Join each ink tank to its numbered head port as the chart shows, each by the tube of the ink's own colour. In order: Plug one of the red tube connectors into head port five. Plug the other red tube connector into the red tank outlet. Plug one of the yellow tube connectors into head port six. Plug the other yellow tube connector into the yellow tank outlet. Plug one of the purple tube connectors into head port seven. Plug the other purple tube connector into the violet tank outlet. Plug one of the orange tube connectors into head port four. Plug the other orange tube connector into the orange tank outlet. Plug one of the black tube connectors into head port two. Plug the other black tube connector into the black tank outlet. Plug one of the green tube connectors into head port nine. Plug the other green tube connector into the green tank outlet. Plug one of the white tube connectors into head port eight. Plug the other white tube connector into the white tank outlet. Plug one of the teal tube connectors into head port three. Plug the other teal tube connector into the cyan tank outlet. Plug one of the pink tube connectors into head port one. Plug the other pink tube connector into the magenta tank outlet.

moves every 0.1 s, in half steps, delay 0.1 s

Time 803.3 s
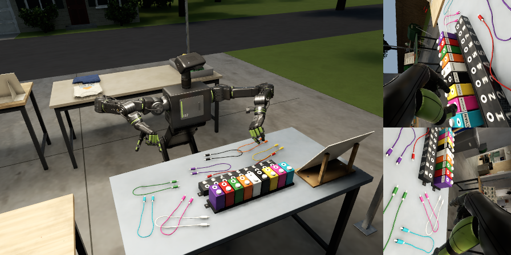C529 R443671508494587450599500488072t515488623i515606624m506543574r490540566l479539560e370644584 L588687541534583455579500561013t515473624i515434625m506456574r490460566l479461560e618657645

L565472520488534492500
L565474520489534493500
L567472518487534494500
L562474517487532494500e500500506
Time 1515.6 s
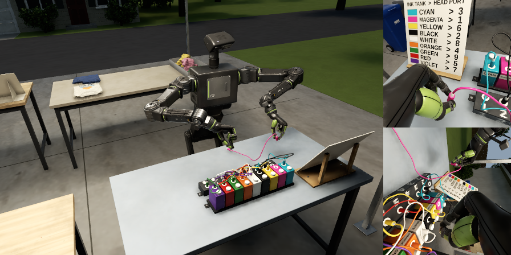C529 R544677517540570441582500557000t514538623i519549625m506544568r490541561l479540555e443650567 L615696559477587457412500547001t514464624i516441625m506455564r490457557l478458552e659631640

L518532457471494513500t502489496i502512496
L514526463475494512500t502487496i502513496e498530494
L508516476484496508500t502485495i502514495e498518494
L503506492493498503500t502488496i502512496m500500499r500499499
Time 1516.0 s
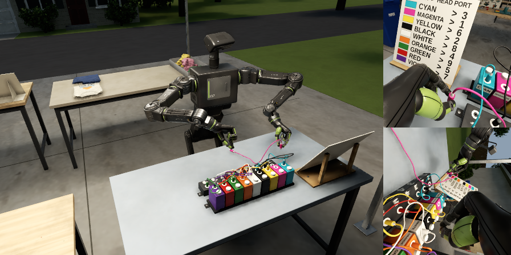C529 R545677517540570441582500557000t514538623i519549625m506544568r490541561l479540555e443650567 L618702549471575440410500544001t515464624i516442625m507455563r490457557l478458551e660640640

Ri500502500 Lt502490497i502510497
L499498503t501495498i501505498
Lm500500501
L494508496500498500500t501494498r500501501l500500501
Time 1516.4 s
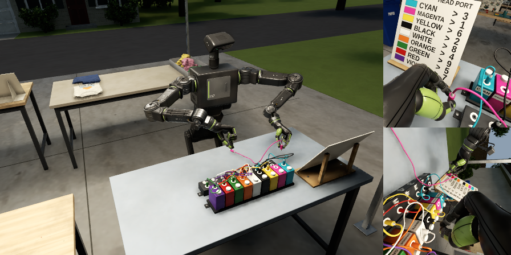C529 R544677517540570441582500557000t514538623i519549625m506544568r490541561l479540555e443650567 L618703549471573439410500543001t515465624i516442625m507455562r490457556l478458551e660641640

L485524484500496500500e486528473
L476536475500496500500e479552467
L472544470498494501500e471566464
L468540472498494501500e471566468
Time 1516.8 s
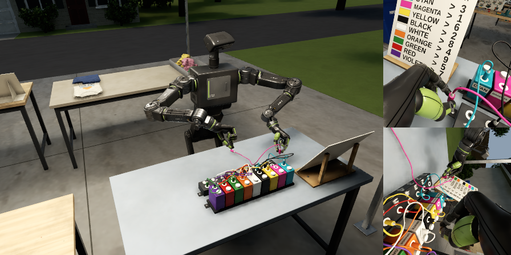C529 R544677517540570441582500557000t514538623i519549625m506544568r490541561l479540555e443649567 L615709545472573438409500541001t515465624i516441625m507455563r490458557l478458552e657647636

L467524476e472548470
L470514482m500500501
L475508484
L477504485i501506498
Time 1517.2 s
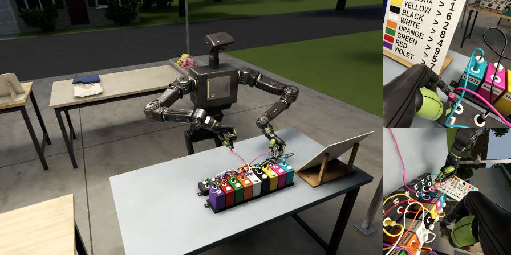C529 R544677517540570441582500557000t514538623i519549625m506544568r490541561l479540555e443650567 L608714539473573437408500539001t515465624i516441625m507455564r490458557l478458552e651657629

L475504486e478524482
L481502490e484526491
hold
hold
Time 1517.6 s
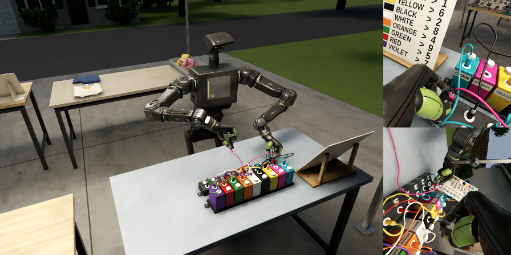C529 R544677517540570441582500557000t514538623i519549625m506544568r490541561l479540555e443650567 L604716536473573437408500539001t515465624i516441625m507455564r490458557l478458552e648661626

hold
hold
hold
hold
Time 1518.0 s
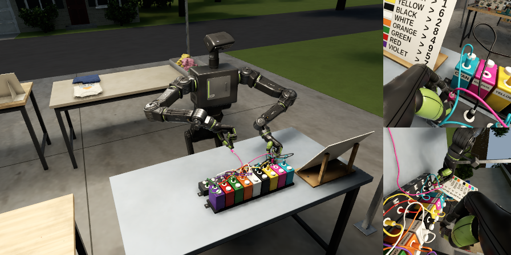C529 R544677517540570441582500557000t514538623i519549625m506544568r490541561l479540555e443650567 L604715536473573437408500539001t515465624i516441625m507455564r490458557l478458552e647662626

hold
L499502503
L500506504
L501506504
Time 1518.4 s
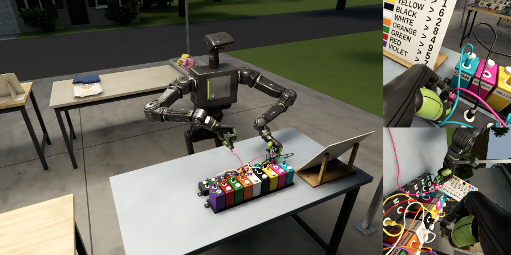C529 R544677517540570441582500557000t514538623i519549625m506544568r490541561l479540555e443650567 L604716536473573437408500539001t515465624i516441625m507455564r490458557l478458552e647662626

L501504502
L501506502
L499508503
hold
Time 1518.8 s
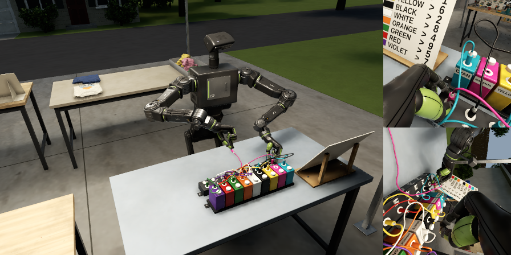C529 R544677517540570441582500557000t514538623i519549625m506544568r490541561l479540555e443650567 L604718536473573437408500539001t515465624i516442625m507455564r490458557l478458552e647663626

L501502502
Lt501492498i501508498
Lt500493498i500507498
Lt501492498i501508498m500500499
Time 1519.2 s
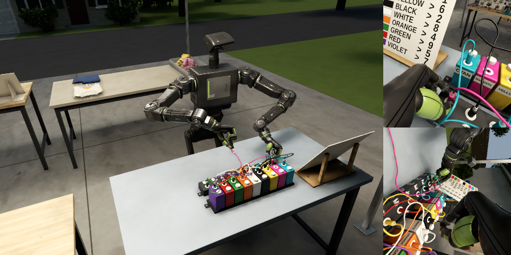C529 R544677517540570441582500557000t514538623i519549625m506544568r490541561l479540555e443650567 L604718536473573437408500539001t515465624i516442625m507455564r490458557l478458552e647663626

Lt501488496i502512496
L501506502t502479492i503520492
L503510501t503471487i505527486
L501514502t503470486i506529485r500499499
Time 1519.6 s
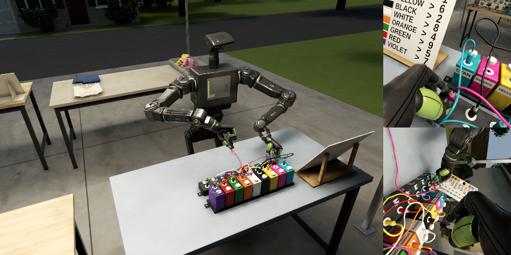C529 R544677517540570441582500557000t514538623i519549625m506544568r490541561l479540555e443650567 L604718536473572436408500539000t516464624i516443625m507455563r490458557l478458552e647663626

L499516503502498499500l500500499
L499516503
L499518503
L499518503
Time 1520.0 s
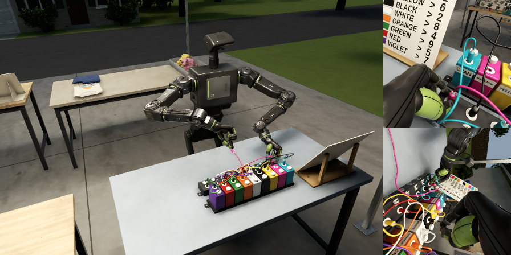C529 R544677517540570441582500557000t514538623i519549625m506544568r490541561l479540555e443650567 L604720536474572436408501538000t516463623i516443625m507455563r490457556l478458551e646664626

hold
hold
L500520504
L500522504e495516504
Le494522507
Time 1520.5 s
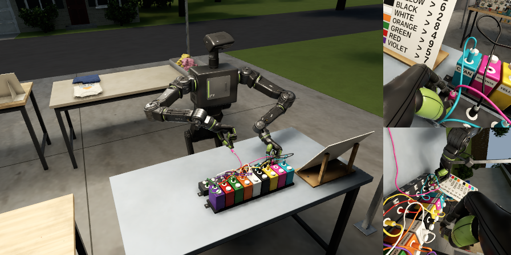C529 R544677517540570441582500557000t514538623i519549625m506544568r490541561l479540555e443650567 L604720536474572436408501538000t517463623i516443625m507455563r490457556l478458551e646665626

hold
hold
L498514501
hold
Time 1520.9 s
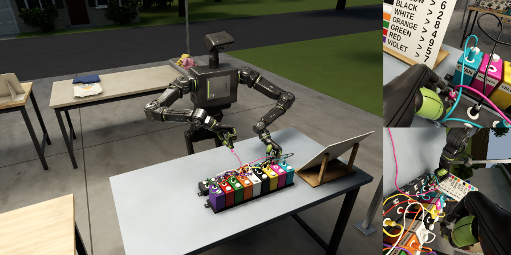C529 R544677517540570441582500557000t514538623i519549625m506544568r490541561l479540555e443650567 L604721536474572436408501538000t517463623i516443625m507455563r490457556l478458551e646667627

L501514502
R500498500i499501500
L499516503
hold
Ri500502500 L499514503
Ri500502500 L499506503
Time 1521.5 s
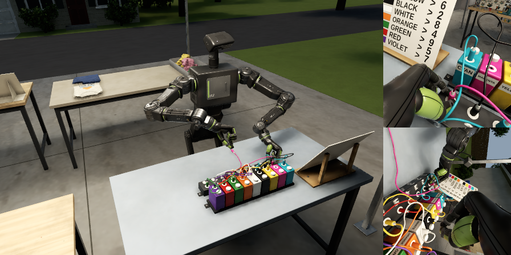C529 R544677517540570441582500557000t514538623i518549625m506544568r490541561l479540555e443650567 L604721536474572436408501538000t517463623i516443625m507455563r490457556l478458551e646667627

Ri500502500 L499498503
Ri500502500
Ri500502500
Ri500502500 L499500503
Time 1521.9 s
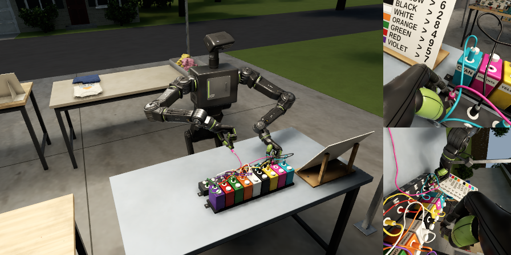C529 R544677517540570442582500557000t514538623i518549625m506544568r490541561l479540555e443650567 L604721536474573437408500538000t516463624i516443625m507455563r490457556l478458551e646667627

Ri500502500
R500498504500504500500i500502500 Lm500500499
R501504515500516500500t500499499i499507501m500500502r500500501l500500501 Lt502479492i504521491m500500502r500501502l501500501
R505508524500528500500t500491500i498515502m500500504r500499503l500499502 Lt500496498i501504498m500502504r500501503l501501503
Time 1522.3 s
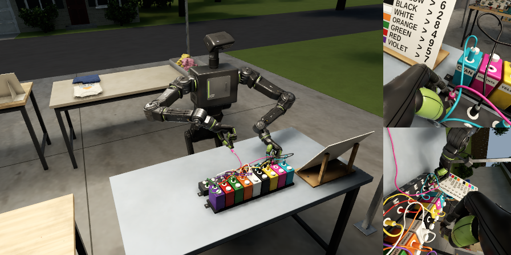C529 R544677517539570440584500554000t514538623i518549625m506544568r490541561l479540555e443649567 L604721536474573437408500538000t516463623i516443625m507455563r490457556l478458551e646667627

R506508532500534500500t500486500i499521501m500500506r500499505l500498503 L499500503t499508501i499493501m500500507r500502508l501503506
R506510534500536500500t500488501i498520501r500499503l500499503 Lt499510501i499491501m500500505r500502507l501502507
R507510536500536500500t500494500i499509498r500500502 Lt499510501i499491501m500500503l500501505
R507510536500536500500t500499501 L501496504i499495500m499500502r500500502l500500502
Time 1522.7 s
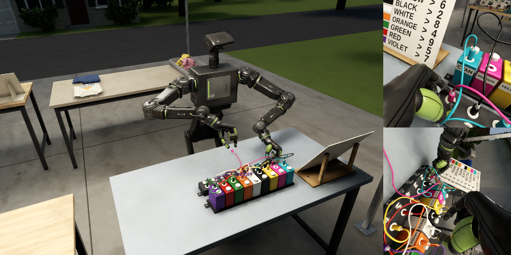C529 R545680523522571433595500531016t514525624i516569627m506544574r490540565l479539559e441648568 L604721536474573437408500538009t516470624i515436626m507456570r490459564l479461558e646667627

R508508531500538500500t500501500i499500499 L508490516m499500502r500500502l500500501
R508510531500538500500i499500500 L519482527500502500500i500500499m500500502
R508508531500538500500 L531470537506506498500t500499500i500501500m500500502
R508508531498538501500t501501500 L540462543512510493500t500498500m500500502
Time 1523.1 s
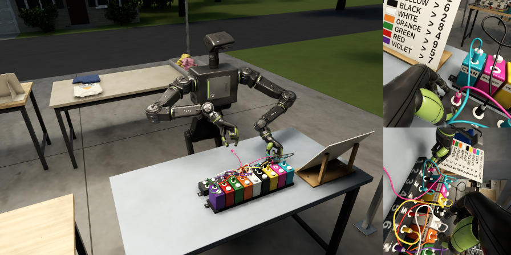C529 R545683530503571430600500504016t514525624i515569626m506544574r490540566l479539559e445653566 L606719540473574438408500539015t515475624i515433625m506456572r490460566l479461559e648666630

R506510532498538501500 L545456541518516491500i500501500m500500502
R506510532500538500500e557520481 L548452535522522490500
R505510530500538500500t500501501 L541456525523526487500
R507510529498538501500 L533466513519530488500e520448525
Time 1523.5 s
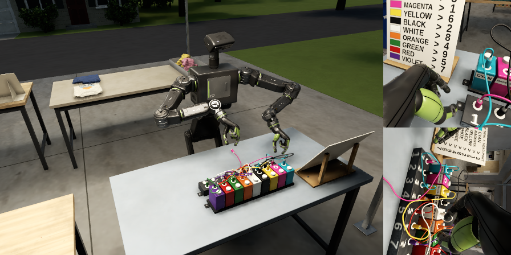C529 R546685536483571431597500476015t515526624i515569626m506544574r490540566l479539559e455658563 L617710549472583452414500551013t515473624i515433625m506456574r490460566l479461559e657656640

R505512530500538500500 L522472502515532490500
R504510528500538500500 L518476497513532489500
R504512528501536502500 L516478496512532487500
R504512528501536502500 L514478497510532488500
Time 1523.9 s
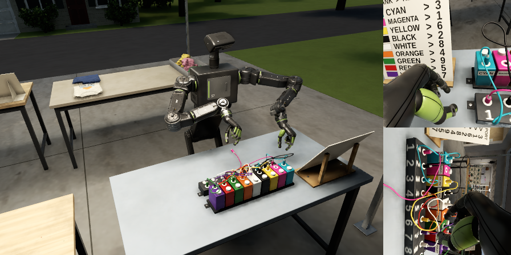C529 R547688543465571439586499449015t515527625i515569626m506544574r490540566l479539559e470663560 L622705550470590470429500570013t515473624i515433625m506456574r490460566l479461559e661646644

R504510526501534502500e564508499 L512480498508530488500
R504508526500528500500e555460486 L510482498508526488500
R505508524500528500500e560392471 L509482496508526488500
R500510523501534502500e574362476 L509482496507528489500
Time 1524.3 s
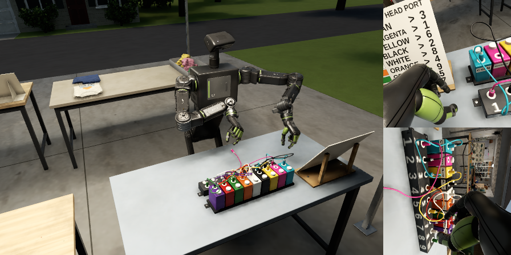C529 R548691549452571449572499431015t515527625i515569626m506544574r490540566l479539559e484662559 L625701549473595482445500584013t515473624i515433625m506456574r490460566l479461559e661641645

R498508524501538502500e581374493 L512480498506532487500
R501510525500538500500 L514478497507532485500
R502510527500538500500e570436516 L512478498506532483500e497476493
R499508526500538500500e571442523 L509478496504532483500
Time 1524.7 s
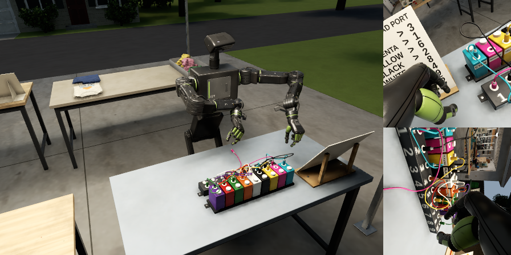C529 R548694555439570464550500413015t515527625i515569626m506544574r490540566l479539559e500639557 L629697549480598493467500594013t515473624i515433625m506456574r490460566l479461559e662638645

R501508525499538498500e560462522 L510478498503532484500
R502514527501538497500e551482521 L511482500503532484500
R502510527502538499500e546484521 L512478498502534482500
R500510528500536500500e542490520 L513480500502534482500
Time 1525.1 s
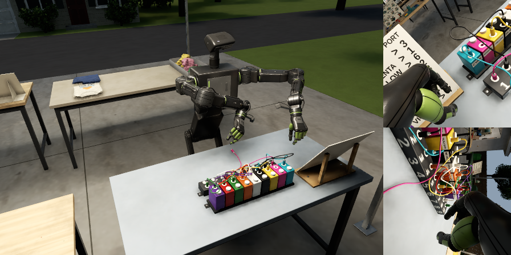C529 R549696561431571483523499403015t515527625i515569626m506544574r490540566l479539559e513629562 L632694548491600499491500600013t515473624i515433625m506456574r490460566l479461559e661634645

R499510526500536500500e538494520 L511480500500532483500
R499510526500536500500e532500518 L511480500498532484500
R501510525500536500500e530504517 L511478500498532484500
R499512526500538500500e527506515 L511480500496532484500
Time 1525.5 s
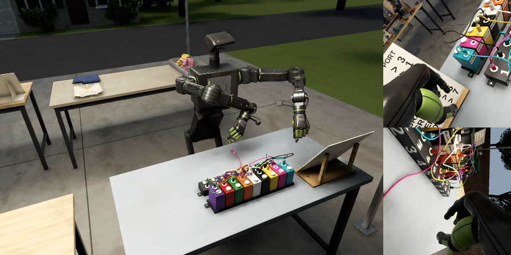C529 R549699567429571503496499400015t515527625i515569626m506544574r490540566l479539559e522628566 L636690548503600499516500599013t515473624i515433625m506456574r490460566l479461559e661632644

R499512526500538500500e525502516 L511480500496532484500
R499510526502536499500e519506512 L513480500494532483500
R497510527502536499500e514510508 L511480502494532483500
R497510527500538500500e511512507 L511480502494532485500
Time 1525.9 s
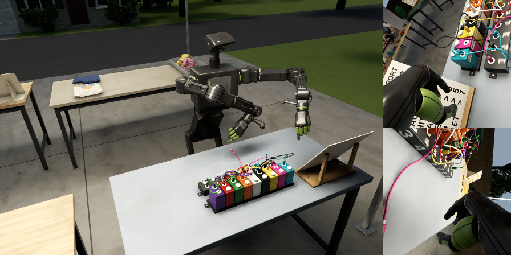C529 R550702573433571523468500405015t515527625i515569626m506544574r490540566l479539559e527629569 L639686547514599493540501592013t515473624i515433625m506456574r490460566l479461559e661632645

R497510527500538500500e511512507 L511480502492534486500
R497510527500536500500e505516502 L513482501491532486500
R497510527500536500500e504518500 L513480501491532486500
R495512527500538500500 L513480501489534487500
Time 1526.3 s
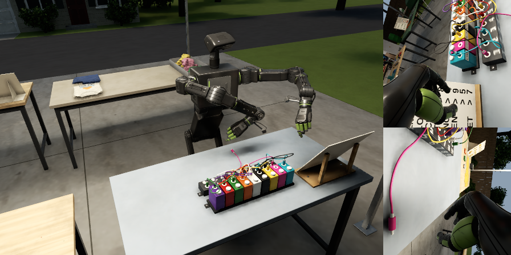C529 R550704580442571541442500418015t515527625i515569626m506544574r490540566l479539559e528631570 L643682547522596483561500579013t515473624i515433625m506456574r490460566l479461559e662632647

R495512527499536498500 L514482503489532487500
R495510527500536500500 L514482503489532487500
R497516525500536500500 L511480502487534488500
R496534523500530500500e481556490 L514482503486532490500
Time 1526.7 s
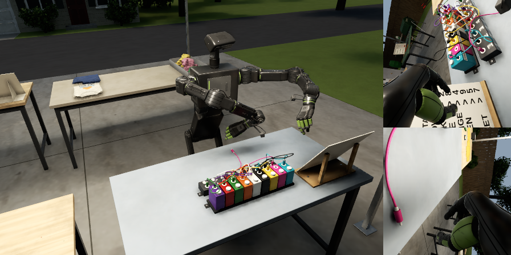C529 R550707586456571555422500437015t515527625i515569626m506544574r490540566l479539559e527635569 L647678546524592469579500562013t515473624i515433625m506456574r490460566l479461559e662633649

R497548516500520500500e485568495 L516482503486532490500
R497552508e493560503 L516482503486532492500
R498544505e498546507 L514480503486534492500
R499522503499500498500e500522504 L516480503485532493500
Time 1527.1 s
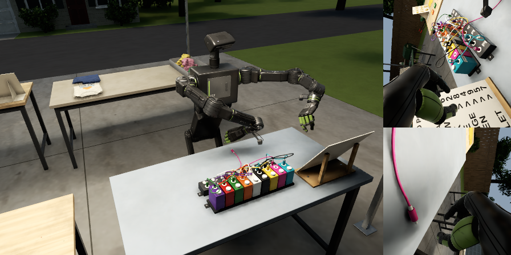C529 R551718589463571560415500447015t515527625i515569626m506544574r490540566l479539559e524647568 L650674546520586454591501540013t515473624i515433625m506456574r490460566l479461559e663636650

Re501504502 L516482503485532493500
L516482503485532495500
L513482501484532497500
R496498501 L515482501484532497500
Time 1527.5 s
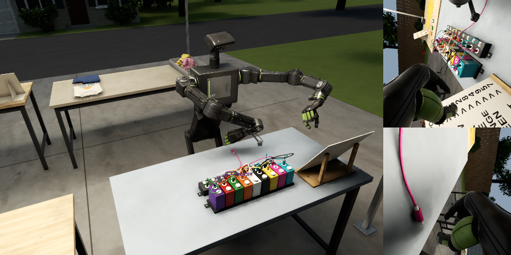C529 R551720589463571560415500448015t515527625i515569626m506544574r490540566l479539559e524650568 L654670546510579440599501517013t515473624i515433625m506456574r490460566l479461559e663638649

L515482501484532497500
L515482501484532497500
L513486501487526499500
hold
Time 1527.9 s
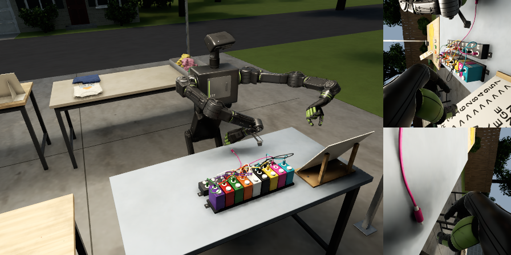C529 R551720589463571560415500448015t515527625i515569626m506544574r490540566l479539559e524650568 L658667545495572430600500493013t515473624i515433625m506456574r490460566l479461559e661639644

hold
hold
L497496503
hold
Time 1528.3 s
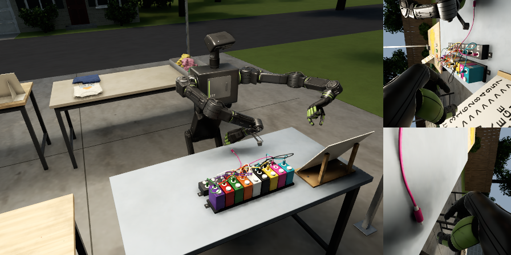C529 R551720589463571560415500447015t515527625i515569626m506544574r490540566l479539559e524650568 L658667545493570429599500490013t515473624i515433625m506456574r490460566l479461559e661639643

hold
R496498500 L494496502
R494498500
L494496502
hold
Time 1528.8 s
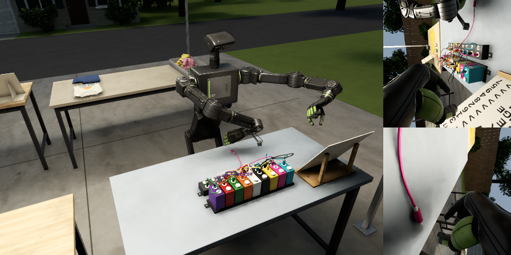C529 R550720589463571560415500447015t515527625i515569626m506544574r490540566l479539559e524650568 L658666545493571430600500490013t515473624i515433625m506456574r490460566l479461559e661639643

hold
R505496492500510500500
R513492482500520500500
R520488473499528498500e510490503
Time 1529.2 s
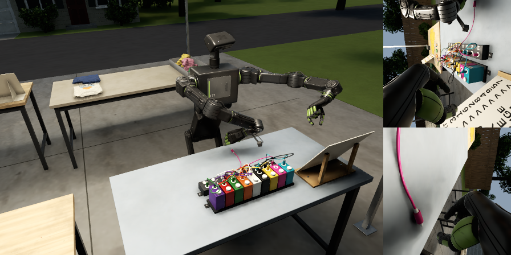C529 R551719587466571562412500452015t515527625i515569626m506544574r490540566l479539559e524650568 L658666545493571429600500490013t515473624i515433625m506456574r490460566l479461559e661639643

R523488470497530499500e513488506
R519500478497524499500
R510514488500516500500
R502512495500508500500
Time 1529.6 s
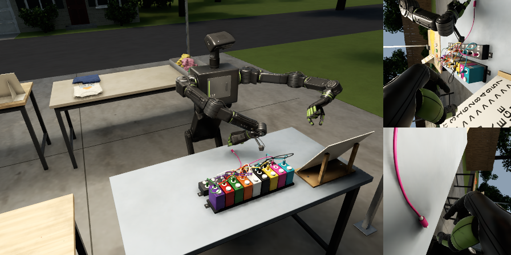C529 R557719582479572566405500469015t515527625i515569626m506544574r490540566l479539559e525649568 L658666545493571430600500490013t515473624i515433625m506456574r490460566l479461559e661639643

hold
hold
hold
R499512498497498499500
R503528497495496498500e511526513
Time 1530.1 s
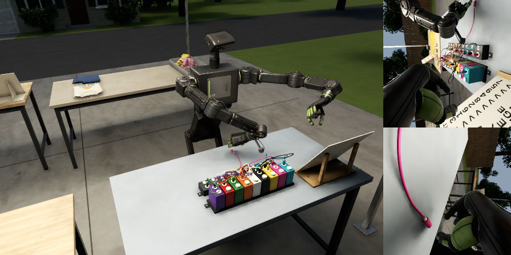C529 R557720581480572567404500471015t515527625i515569626m506544574r490540566l479539559e525651569 L658666545493571430600500490013t515473624i515433625m506456574r490460566l479461559e661639643

R502532499e509532514
R500526500497496499500e505528513 Le498494494
R498520501
R496516501
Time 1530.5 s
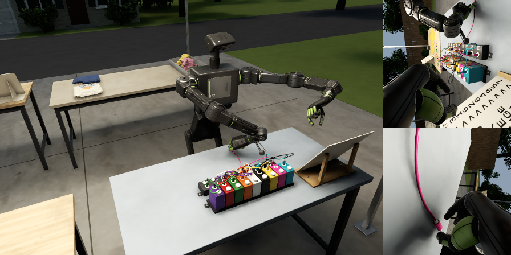C529 R558726580479574564405500469015t515527625i515569626m506544574r490540566l479539559e526656571 L658666545493571430599500490013t515473624i515433625m506456574r490460566l479461559e661639643

R496510501
hold
hold
Rt500505500i500495500
hold
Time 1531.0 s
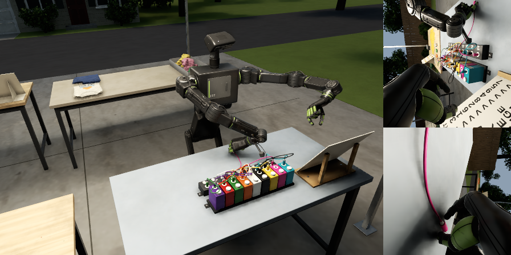C529 R558729580479574564405500468014t515527625i515569626m506544574r490540566l479539559e527658572 L658666545493571430600500490013t515473624i515433625m506456574r490460566l479461559e661639643

Rt500505500i500494500
Rt501505500i501493500
Rt501505500i501493500
Rt500505500i501492500
